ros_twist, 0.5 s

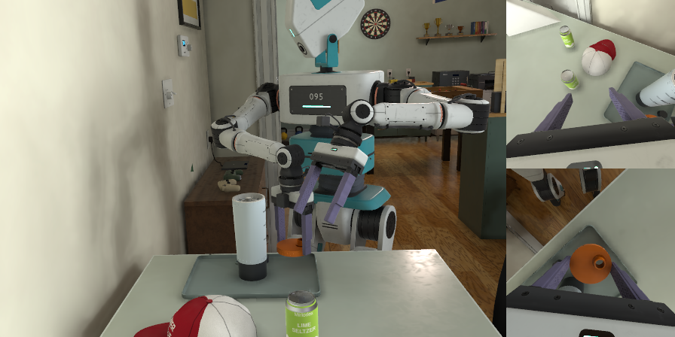R 437 65 73, 1 1 -100, 32 95 1, 96. L 606 220 246, 55 -19 -81, -32 -95 0, 90. Base. Camera 1534 699 603, -80 -55 -23, -56 83 -5

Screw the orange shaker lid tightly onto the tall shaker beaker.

right_twist: {linear: {x: 0.003, y: -0.002, z: 0.228}, angular: {x: 0.02, y: -0.05, z: 0.00}}
right_gripper: {position: 0.084}
left_twist: {linear: {x: -0.023, y: -0.054, z: -0.034}, angular: {x: -0.08, y: 0.03, z: -0.46}}
left_gripper: {position: 0.099}
cmd_vel: {linear: {x: 0.000, y: 0.000}, angular: {z: 0.000}}
